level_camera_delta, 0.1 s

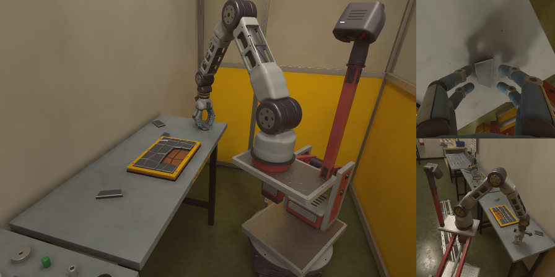R -13 513 1272, 0 100 0, 83 0 55, 45, tips 18 -30 147, 18 31 147, -18 30 146, -18 -31 146. Base. Camera 546, 1 43 90, 100 -2 0

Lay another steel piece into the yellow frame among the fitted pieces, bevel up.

R500502500500500500501i500500500m500500500r500500500 B500500500
